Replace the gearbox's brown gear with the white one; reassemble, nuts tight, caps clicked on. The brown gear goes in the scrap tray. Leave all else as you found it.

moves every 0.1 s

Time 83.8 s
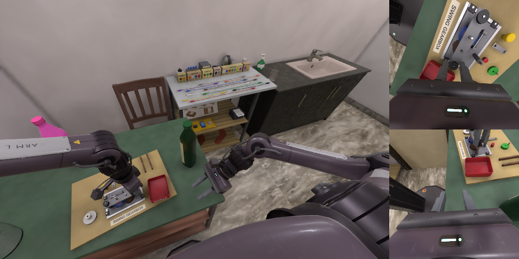C547 R501646303429564471462500592040e612581285 L440652307500600500430500572028e397537267

L500499499500554500500
L499500498500540500500
L500500499501524500482e501501501
L500499499500511500500
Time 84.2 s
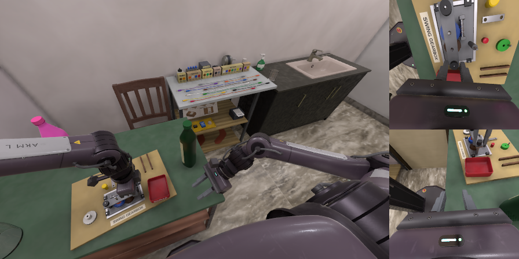C547 R501646303429564471462500592040e612581285 L441652307500600500475500597028e398536267

L499499498500503500500
hold
hold
hold
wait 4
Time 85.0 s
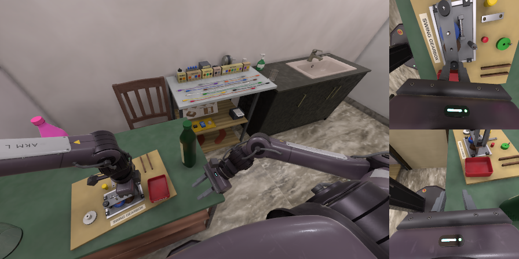C547 R501646303429564471462500592040e612581285 L440652307500600500476500597018e398536267

L499499498500479500500
L499499498500458500500
L499498499500451500500
L499498499500451500500
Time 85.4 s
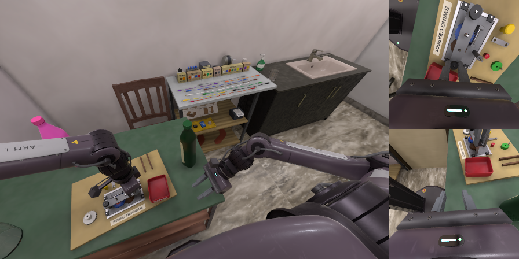C547 R501646303429564471462500592040e612581285 L440652307500600500426500567018e395541265

L499498499500451500500
L499497499500451500500
L499497499500450500500
L499497499500452500500e497507498
